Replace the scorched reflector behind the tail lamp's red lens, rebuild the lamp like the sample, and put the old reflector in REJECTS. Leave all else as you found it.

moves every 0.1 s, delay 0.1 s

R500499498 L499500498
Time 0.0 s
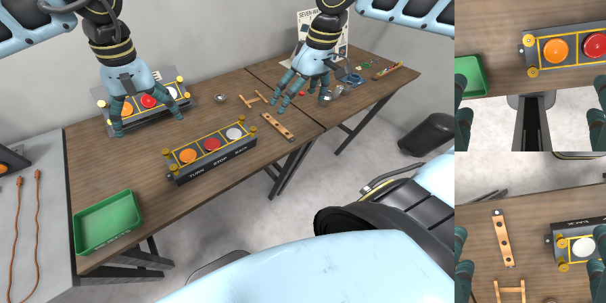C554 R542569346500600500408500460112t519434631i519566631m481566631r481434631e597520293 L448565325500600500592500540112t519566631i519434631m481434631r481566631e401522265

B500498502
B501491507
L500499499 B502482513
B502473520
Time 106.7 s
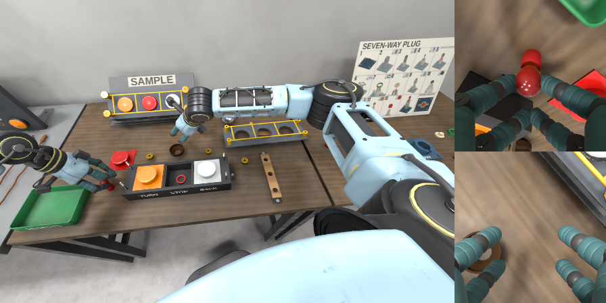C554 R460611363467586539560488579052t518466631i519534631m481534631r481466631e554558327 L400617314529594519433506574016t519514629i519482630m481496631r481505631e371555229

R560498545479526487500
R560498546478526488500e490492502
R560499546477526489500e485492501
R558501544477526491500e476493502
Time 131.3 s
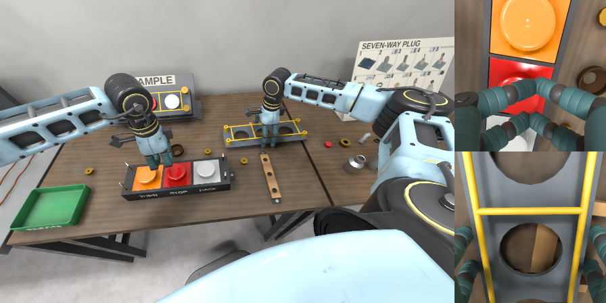C554 R531625367500600500488500599101t519442632i519559631m481559631r481441631e586557314 L445602321500600500470500595000t519509625i519498622m481495624r481505624e393543266

Rt500514503i500474504m500475504r500524504 L420495531500466500500
Rt500529502i500454500m500454500r500545500 L418498532500466501500r500510503
Rt500536500i500445495m500445495r500555495 L418500532500466501500
L418503532500466501500i500498500
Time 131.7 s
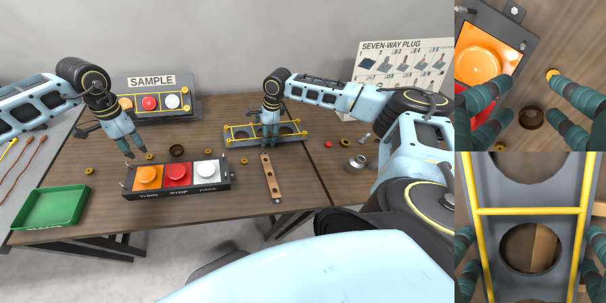C554 R532625367500600500488500599097t519444632i519557632m481557632r481444632e586557314 L417600333501600500433501575033t519525631i519475631m481475631r481525631e389543262

Ri500445494 L421509530501466501500
L438521523501470501500
L458530514501475502500
L478527507501484502500
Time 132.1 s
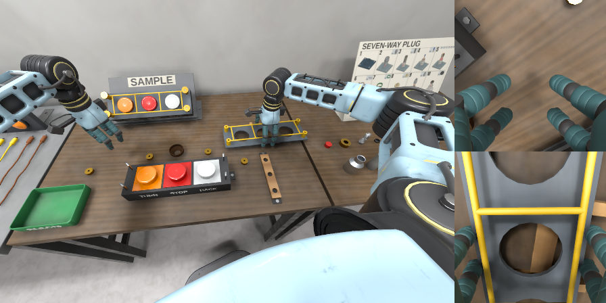C554 R532625367500600500488500599097t519444632i519557632m481557632r481444632e586557314 L396605342501600499412501548034t519525631i519474631m481474631r481525631e393546265

L490517502501491502500
hold
L499502499
hold
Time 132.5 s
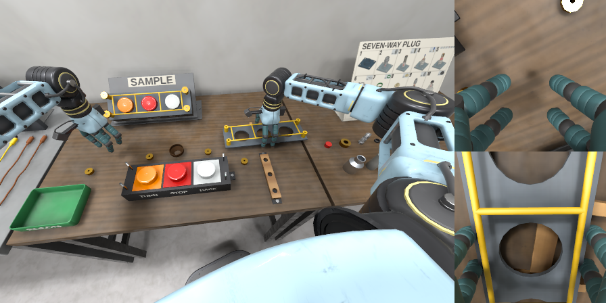C554 R532625367500600500488500599097t519444632i519557632m481557632r481444632e586557314 L394609343500600500409500541034t519525631i519474631m481474631r481525631e394548266

L500500499500500500500
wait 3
R500496499
R499489499
R496469497
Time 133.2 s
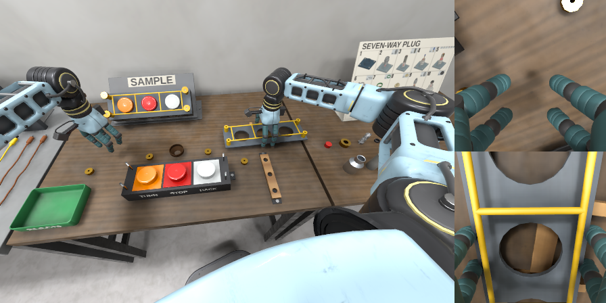C554 R532625367500600500488500599097t519444632i519557632m481557632r481444632e586557314 L394609343500600500409500541034t519525631i519474631m481474631r481525631e394548266

R490448493
R477434483
R462434473e488484510
R447449464e479487515
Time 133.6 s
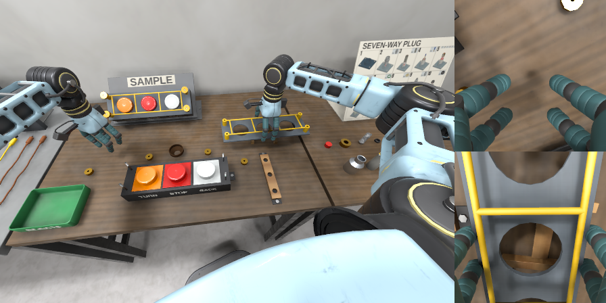C554 R527610364500600500488500599097t519444632i519557632m481557632r481444632e585553314 L393609343500600500409500541034t519525631i519474631m481474631r481525631e393548266

R436466457e471490519
R430481452
R427490450500501500500 L500499498
R426495449
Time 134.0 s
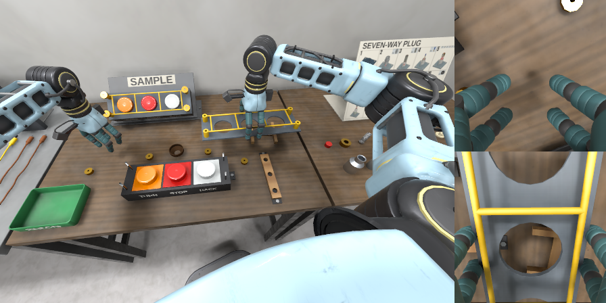C554 R508599352500600500488500599097t519444632i519557632m481557632r481444632e575550321 L394609343500600500409500541034t519525631i519474631m481474631r481525631e394548266

R426497449
R426498448
R426498448e432499513
R425498448499500501500e430497508
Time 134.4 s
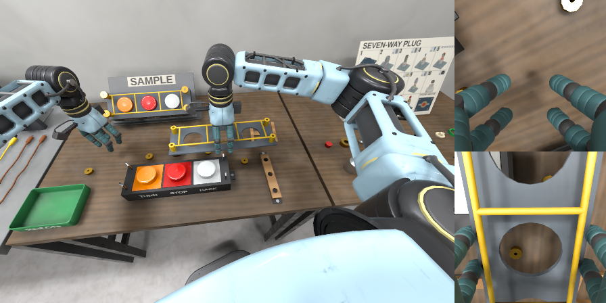C554 R484599336501600501489499599097t519444632i519557632m481557632r481444632e557551327 L394608343500600500409500541034t519525631i519474631m481474631r481525631e394548266

R427499449
R434503454
R444508460500501501500
R463510473
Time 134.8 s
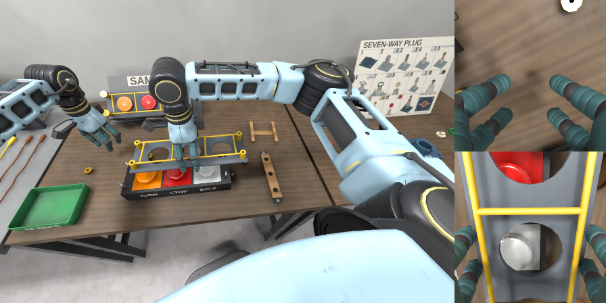C554 R462599322501600500490500599097t519444632i519557632m481557632r481444632e535550327 L394608343500600500409500541034t519525631i519474631m481474631r481525631e394548266

R480508485
R493504494500500501500
hold
hold
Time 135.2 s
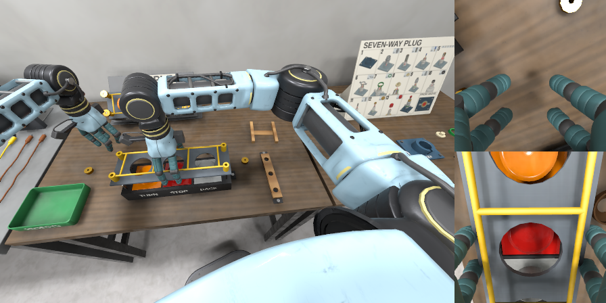C554 R455602317501600500490500600097t519444632i519557632m481557632r481444632e530551326 L394608343500600500409500541034t519525631i519474631m481474631r481525631e394548266

hold
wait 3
R502498499
R503498499
hold
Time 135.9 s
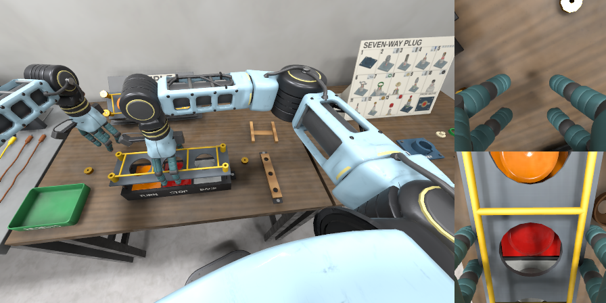C554 R454602317500600500490500600097t519444632i519557632m481557632r481444632e530552326 L394608343500600500409500541034t519525631i519474631m481474631r481525631e394548266

hold
R501498499
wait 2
R501499499
R501501499500499499500
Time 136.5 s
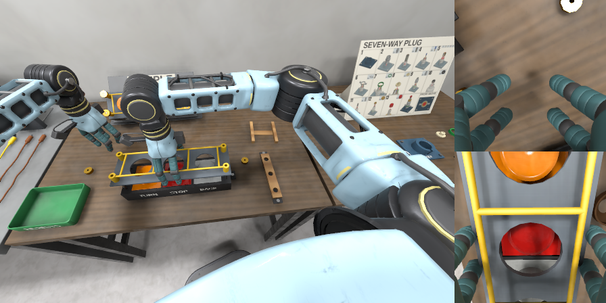C554 R455602317500600500490500600097t519444632i519557632m481557632r481444632e531552326 L394608343500600500409500541034t519525631i519474631m481474631r481525631e394548266

R501503499
R501505499t500535500m500445495r500552495
R501507499
R501507499
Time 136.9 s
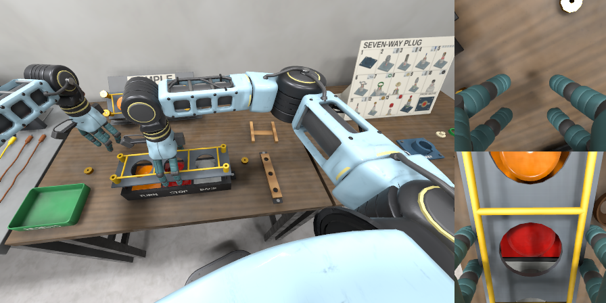C554 R455604317501600500489500599097t519444632i519557632m481557632r481444632e530553326 L394608343500600500409500541034t519525631i519474631m481474631r481525631e394548266

hold
hold
hold
hold
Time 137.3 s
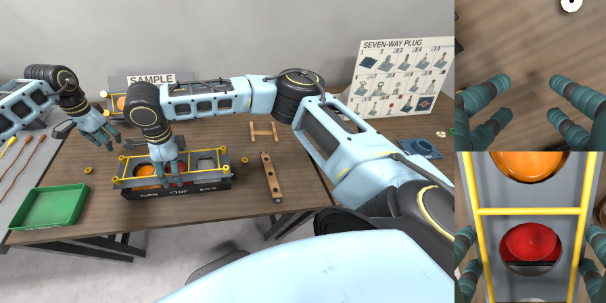C554 R455606317501600500489500599097t519444632i519557632m481557632r481444632e530553326 L394608343500600500409500541034t519525631i519474631m481474631r481525631e394548266

R502504499
R502510499
R502513499
R501513499
R501511499
